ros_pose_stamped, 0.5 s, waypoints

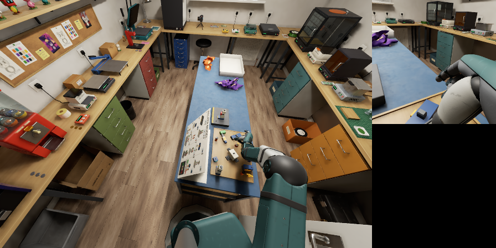R 448 606 883, -7 67 -74, 94 30 18, 67, tips 15 -9 123, 15 103 124, 6 43 74. Base. Head 77 55. Camera -44 244 1684, 13 56 -82, 98 -22 0
pose: {position: {x: 0.4482, y: 0.6056, z: 0.8831}, orientation: {x: -0.525, y: -0.772, z: -0.274, w: 0.232}}
gripper: {position: 0.0671}
thumb: {thumb_x: 0.0147, thumb_y: -0.0089, thumb_z: 0.1233}
index: {index_x: 0.0150, index_y: 0.1032, index_z: 0.1244}
middle: {middle_x: 0.0060, middle_y: 0.0432, middle_z: 0.0745}
base: {forward: 0.0000, left: 0.0000, turn_left: 0.000}
head: {pan: 1.348, tilt: 0.960}

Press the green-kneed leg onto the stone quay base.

pose: {position: {x: 0.4514, y: 0.6211, z: 0.8289}, orientation: {x: -0.583, y: -0.662, z: -0.312, w: 0.352}}
thumb: {thumb_x: 0.0147, thumb_y: -0.0091, thumb_z: 0.1233}
index: {index_x: 0.0151, index_y: 0.1025, index_z: 0.1246}
middle: {middle_x: 0.0060, middle_y: 0.0432, middle_z: 0.0737}
